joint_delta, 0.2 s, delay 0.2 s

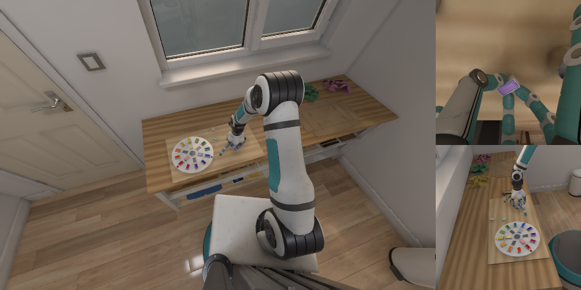R joints -15 47 105 0 28 136, 551 134 40, 0 0 -100, -51 -86 0, 20, tips 0 -17 147, 109 -35 133, 11 15 147, -11 15 147, -107 -35 134. Torso joints 693. Camera 13 194 886, 54 5 -84, 9 -100 0

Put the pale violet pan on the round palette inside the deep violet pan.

R433458524497518434485t500502499i496501502m499498500r501498499l502500501
